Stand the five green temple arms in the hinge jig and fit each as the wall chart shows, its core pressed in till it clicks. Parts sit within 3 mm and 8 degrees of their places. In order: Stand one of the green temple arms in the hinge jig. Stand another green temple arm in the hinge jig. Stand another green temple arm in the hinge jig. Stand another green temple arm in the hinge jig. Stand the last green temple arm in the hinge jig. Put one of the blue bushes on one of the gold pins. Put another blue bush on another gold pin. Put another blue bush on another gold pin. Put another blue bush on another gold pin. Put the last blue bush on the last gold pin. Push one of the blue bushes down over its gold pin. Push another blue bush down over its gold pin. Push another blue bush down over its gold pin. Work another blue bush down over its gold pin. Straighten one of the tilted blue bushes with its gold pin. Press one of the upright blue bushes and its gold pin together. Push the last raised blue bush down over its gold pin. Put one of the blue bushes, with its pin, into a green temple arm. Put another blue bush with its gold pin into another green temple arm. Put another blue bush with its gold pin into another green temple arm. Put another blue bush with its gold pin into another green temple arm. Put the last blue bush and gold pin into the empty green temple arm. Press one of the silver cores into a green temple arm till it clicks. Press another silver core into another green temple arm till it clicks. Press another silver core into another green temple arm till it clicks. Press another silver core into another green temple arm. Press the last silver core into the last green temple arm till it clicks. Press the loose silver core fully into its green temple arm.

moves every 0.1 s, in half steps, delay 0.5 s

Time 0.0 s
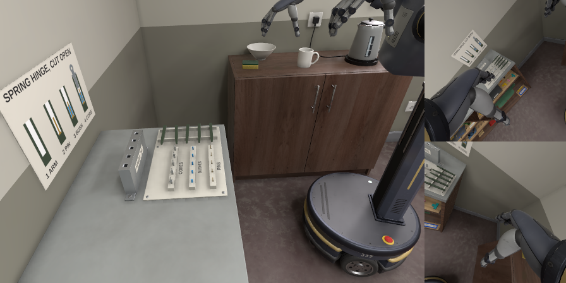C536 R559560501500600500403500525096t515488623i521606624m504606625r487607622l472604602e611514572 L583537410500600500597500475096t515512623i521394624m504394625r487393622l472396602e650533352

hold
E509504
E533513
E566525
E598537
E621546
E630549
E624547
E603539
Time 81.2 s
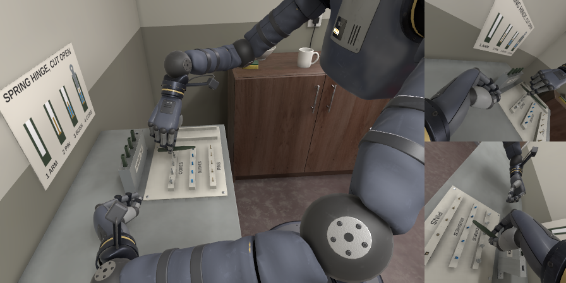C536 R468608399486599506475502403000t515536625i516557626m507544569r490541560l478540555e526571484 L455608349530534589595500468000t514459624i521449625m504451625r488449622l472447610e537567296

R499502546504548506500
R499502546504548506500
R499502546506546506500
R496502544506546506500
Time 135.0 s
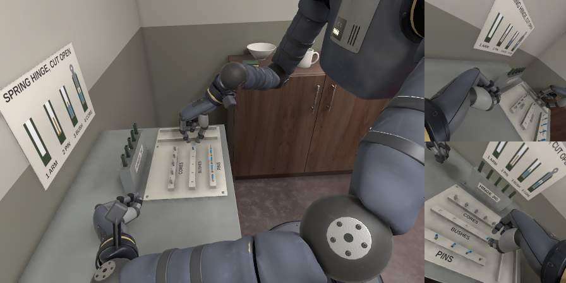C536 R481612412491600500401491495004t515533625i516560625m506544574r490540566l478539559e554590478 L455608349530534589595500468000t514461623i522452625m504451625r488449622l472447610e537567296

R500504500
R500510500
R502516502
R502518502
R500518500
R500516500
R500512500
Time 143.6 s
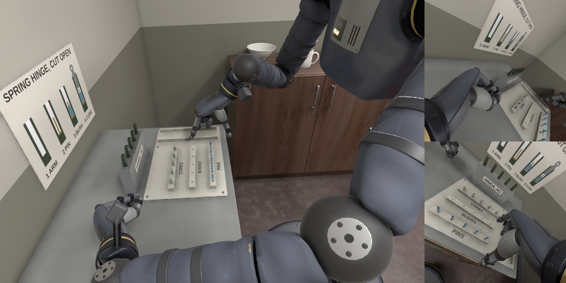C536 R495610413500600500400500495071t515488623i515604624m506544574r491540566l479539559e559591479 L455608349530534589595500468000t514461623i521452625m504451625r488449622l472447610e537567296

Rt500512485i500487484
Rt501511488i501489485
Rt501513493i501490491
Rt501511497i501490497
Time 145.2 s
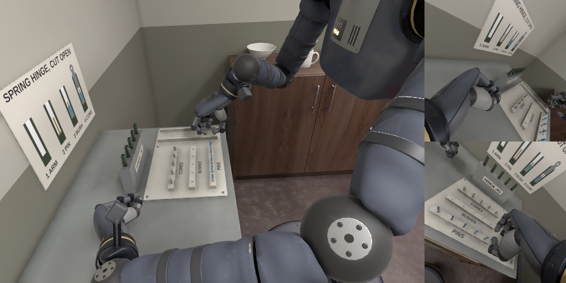C536 R495610413500600500400500495002t518533605i519557606m506544573r490540565l479539559e559591479 L455608349530534589595500468000t514461623i521452625m504451625r488449622l472447610e537567296

hold
R500502500
R500502500
R500504500
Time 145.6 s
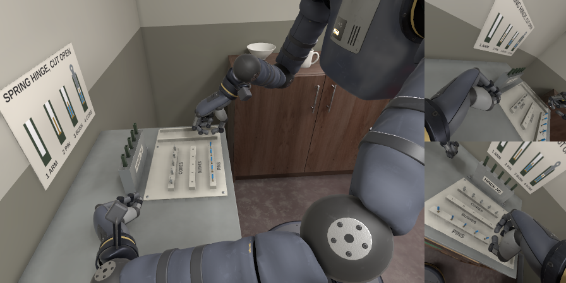C536 R495610413500600500400500495002t517534606i518559608m506544574r490540566l479539560e559591479 L455608349530534589595500468000t514461623i521452625m504451625r488449622l472447610e537567296

hold
R500502500
R500502500
hold
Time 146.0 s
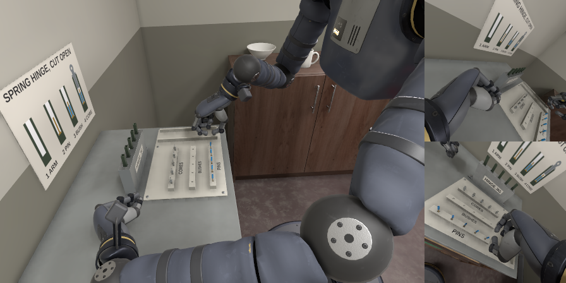C536 R495610413500600500400500495003t517534607i518560608m506544574r490540566l479539560e559591479 L455608349530534589595500468000t514461623i521452625m504451625r488449622l472447610e537567296

R500502502
R500504502
hold
R500502500
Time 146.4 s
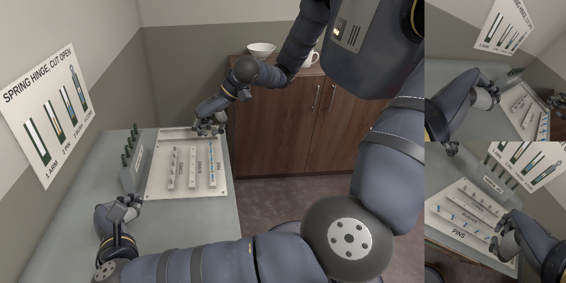C536 R495611413500600500400500495003t517534607i518560608m506544574r490540566l479539560e559591479 L455608349530534589595500468000t514461623i521452625m504451625r488449622l472447610e537567296

hold
R502502500
R502502500
R500502500
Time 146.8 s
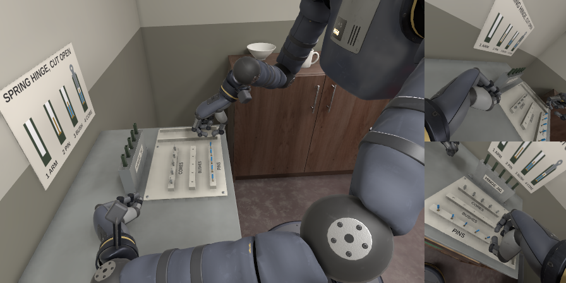C536 R495612413500600500400500495003t517534607i518560608m506544574r490540566l479539560e560591480 L455608349530534589595500468000t514461623i521452625m504451625r488449622l472447610e537567296

R500502500 Li501498500
R500502500
R500502500
R500502500
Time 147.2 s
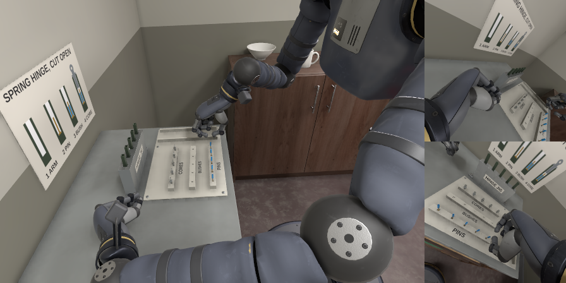C536 R495612413500600500400500495003t517534607i518560608m506544574r490540566l479539560e560591480 L455608349530534589595500468000t514461623i521452625m504451625r488449622l472447610e537567296

R500502500
R500502500
hold
hold
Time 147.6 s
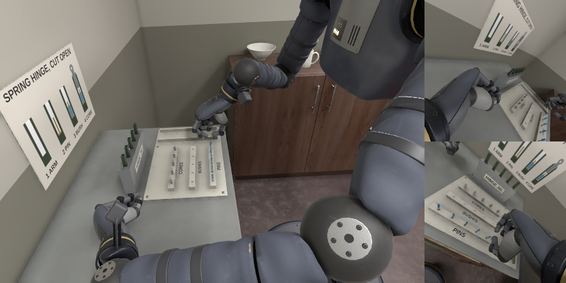C536 R495613413500600500400500495003t517534607i518560608m506544574r490540566l479539560e560591480 L455608349530534589595500468000t514461623i522452625m504451625r488449622l472447610e537567296

R500500500
hold
hold
hold
Li500498500
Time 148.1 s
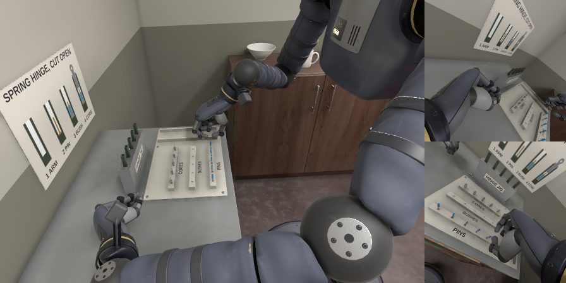C536 R495613413500600500400500495003t517534607i518560608m506544574r490540566l479539560e560591480 L455608349530534589595500468000t514461623i522452625m504451625r488449622l472447610e537567296

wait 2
R500502500t500505500i500495500
R500504500
R500504500i500495500
R500504500i501495500
Rt500501500
Rt500503500
Rt500504500
Rt500500499i500498499r500500499l500500499
Rt500500499m500500499
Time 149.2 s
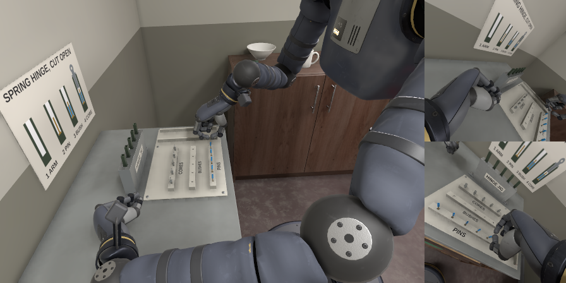C536 R495614413499600500400499495000t517539607i519555608m506544574r490540566l479539560e561591480 L455608349530534589595500468000t514461623i522452625m504451625r488449622l472447610e537567296

hold
Rm500500499r500501499l501500499
Rm500500499
Rl500500499
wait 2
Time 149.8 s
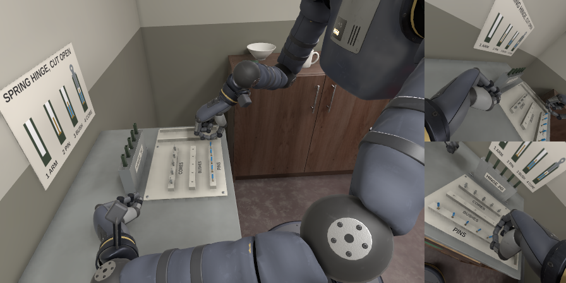C536 R495614413500600500400500495000t517539607i519552608m506544573r490540565l479539559e561591480 L455608349530534589595500468000t514461623i522452625m504451625r488449622l472447610e537567296

R500504500
R500510500
R500512502
R500510500
R500508500
R502508500
R502506500
R502504500
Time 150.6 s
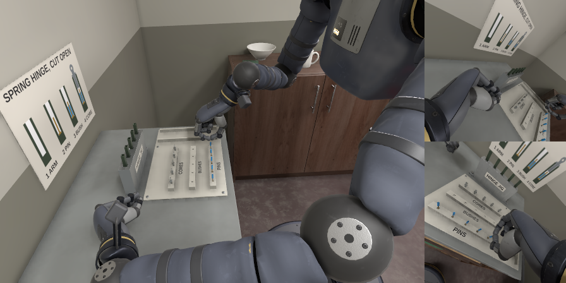C536 R495615413500600500400500495000t517539607i519552608m506544572r490541565l478539558e561591480 L455608349530534589595500468000t514461623i522452625m504451625r488449622l472447610e537567296

hold
hold
hold
hold
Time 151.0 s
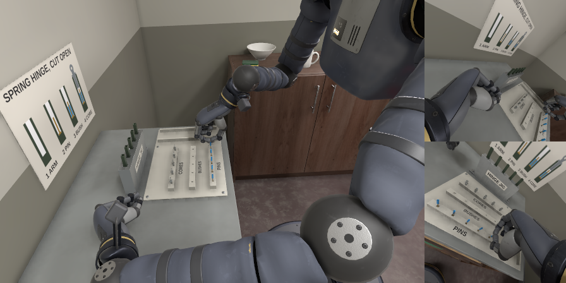C536 R495617413500600500400500495000t517539607i519551608m506544572r490541565l478539558e562591480 L455608349530534589595500468000t514461623i522452625m504451625r488449622l472447610e537567296

hold
R498504500
R498506502
hold
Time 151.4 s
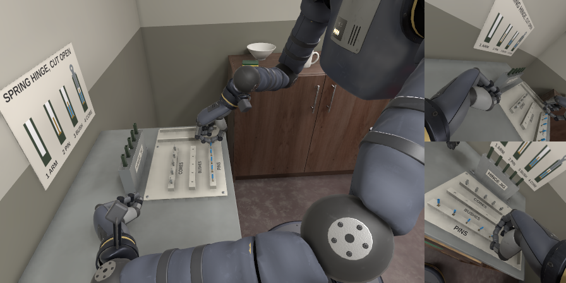C536 R495617413499600500400499495000t517539606i519551608m506544572r490541565l478539558e562591480 L455608349530534589595500468000t514461623i522452625m504451625r488449622l472447610e537567296

R500508502i500498500
hold
R500510500
hold
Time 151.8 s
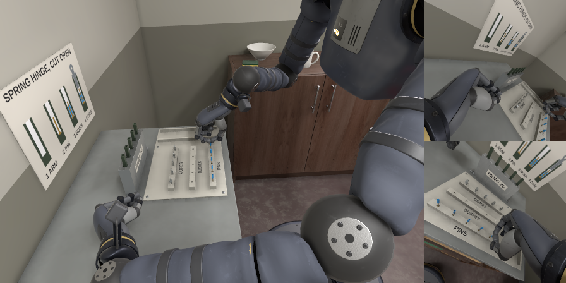C536 R494617413499600500400499495000t517539606i519551608m506544572r490541565l478539558e562591480 L455608349530534589595500468000t514461623i522452625m504451625r488449622l472447610e537567296

Ri500499500
hold
hold
hold
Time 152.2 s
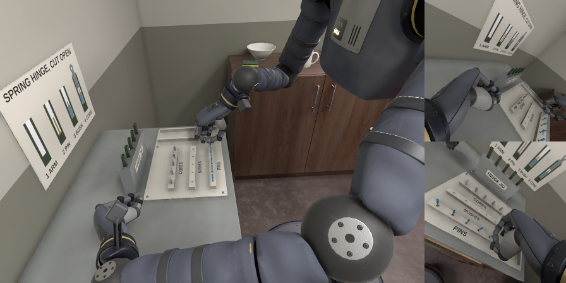C536 R494618413499600500400499495000t517539606i519551607m506543572r490541565l478539558e562591480 L455608349530534589595500468000t514461623i522452625m504451625r488449622l472447610e537567296

R502512502
R502514502
R502518502
R502520504
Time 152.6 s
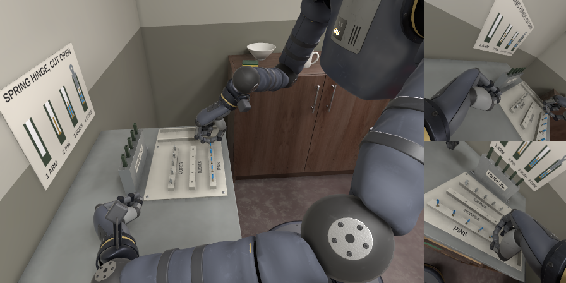C536 R494618413499600500400499495000t517539606i519551607m506543572r490541565l478539558e562591480 L455608349530534589595500468000t514461623i522452625m504451625r488449622l472447610e537567296

R502520504
R502522504
Re502498506
R504522504
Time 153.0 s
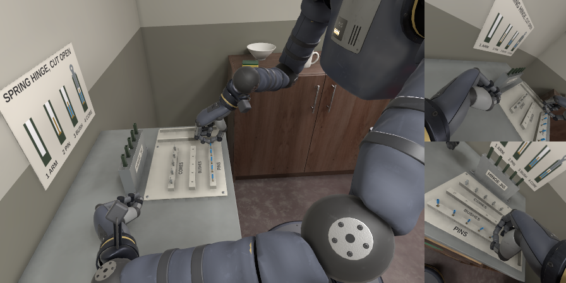C536 R494618413499600499400499495000t517540605i519551607m506543572r490541565l478539558e563591480 L455608349530534589595500468000t514461623i522452625m504451625r488449622l472447610e537567296

hold
R504522502 Li500498500
hold
hold
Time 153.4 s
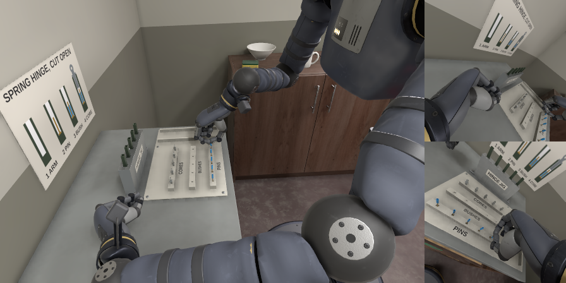C536 R494618413498600499400498495000t517540604i519551606m506543572r490541565l478539558e562591481 L455608349530534589595500468000t514461623i522452625m504451625r488449622l472447610e537567296

R504520504
R504518504
R504514502
R502512502
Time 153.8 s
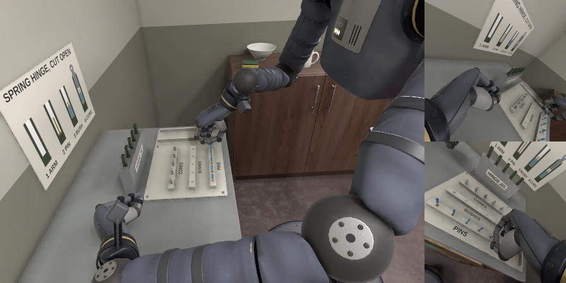C536 R494619413498600499400498495000t517540604i519551606m506543572r490541565l478539558e562591481 L455608349530534589595500468000t514461623i521452625m504451625r488449622l472447610e537567296

R502510502
R502508502 Li501498500
R502508502 Li501497500
hold
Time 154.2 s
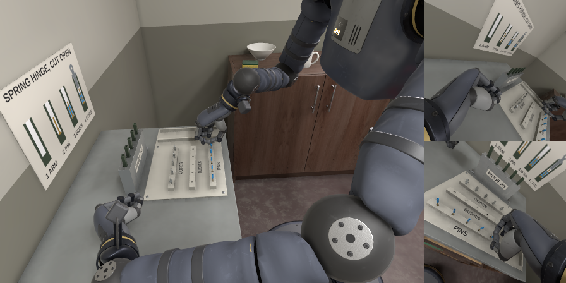C536 R495619413499600499400499495000t517540604i519551606m506543572r490541565l478539558e562591481 L455608349530534589595500468000t514461623i521452625m504451625r488449622l472447610e537567296

hold
R500508502
hold
Li500498500
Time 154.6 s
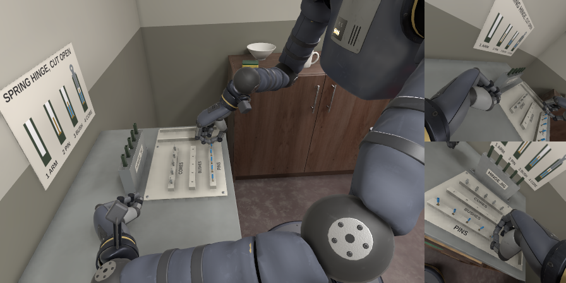C536 R495618413499600500400499495000t517540605i519551607m506543572r490541565l478539558e562591481 L455608349530534589595500468000t514461623i522452625m504451625r488449622l472447610e537567296

hold
hold
R502510502
R502514502
